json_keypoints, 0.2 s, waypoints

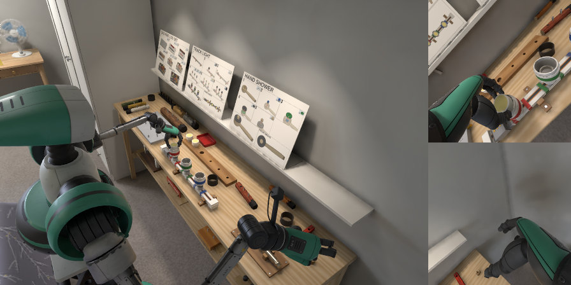R 502 -491 434, 70 27 -66, 40 -92 4, 89, tips 15 -6 124, 23 96 126, 6 100 125, -10 40 66, -22 39 60. L 543 471 142, 1 0 -100, -98 21 -1, 36, tips 21 -20 124, 25 -73 125, 4 -71 125, -10 -42 56, -22 -42 51. Base. Camera 9 -760 1096, 45 68 -58, 84 -54 1
{"right": {"points": [418.6, -524.3, 513.4, 480.9, -441.6, 432.0, 524.0, -541.3, 436.2], "thumb": [15.3, -5.8, 124.4], "index": [23.2, 95.7, 125.5], "middle": [5.9, 100.1, 125.3], "ring": [-10.1, 40.3, 66.0], "little": [-21.7, 38.6, 59.6]}, "left": {"points": [541.5, 470.9, 262.3, 515.4, 477.0, 142.0, 570.4, 465.1, 142.6], "thumb": [21.1, -20.3, 124.4], "index": [24.5, -72.6, 125.2], "middle": [4.1, -70.6, 125.2], "ring": [-9.8, -42.4, 55.8], "little": [-21.7, -41.8, 51.1]}, "base": [0.0, 0.0, 0.000]}

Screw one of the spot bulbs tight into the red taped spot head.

{"right": {"points": [440.1, -501.3, 470.8, 485.4, -431.5, 376.0, 532.6, -492.3, 385.6], "thumb": [15.3, 11.3, 124.3], "index": [23.8, 84.5, 125.5], "middle": [5.8, 84.0, 125.3], "ring": [-10.4, 40.3, 66.8], "little": [-21.4, 38.6, 59.2]}, "left": {"points": [541.2, 470.7, 282.1, 511.4, 477.9, 161.7, 574.0, 463.6, 162.5], "thumb": [19.6, -15.2, 124.6], "index": [24.7, -77.9, 125.3], "middle": [3.8, -76.4, 125.3], "ring": [-9.9, -41.5, 56.8], "little": [-21.1, -40.9, 51.9]}, "base": [-0.3, 0.1, 0.000]}
